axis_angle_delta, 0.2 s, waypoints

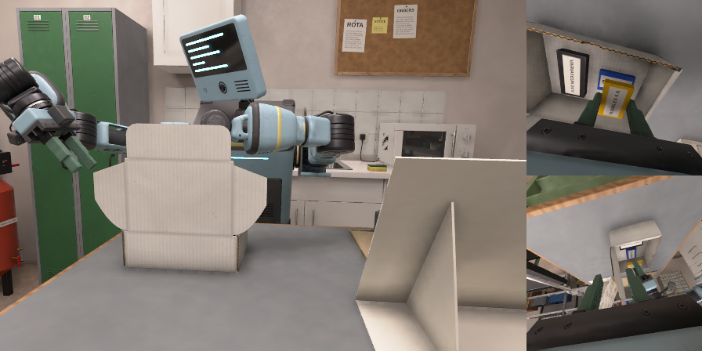R 627 -272 213, 2 65 -76, -100 2 -1, 41. L 556 -25 85, 20 0 -98, 1 100 0, 44. Base. Camera 1279 123 300, -99 -5 -15, -5 100 2

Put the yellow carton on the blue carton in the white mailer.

right position: 0.0 0.0 0.0
left position: 0.1 0.0 -3.4; gripper: 3.4
base: 0.0 0.0 0.0
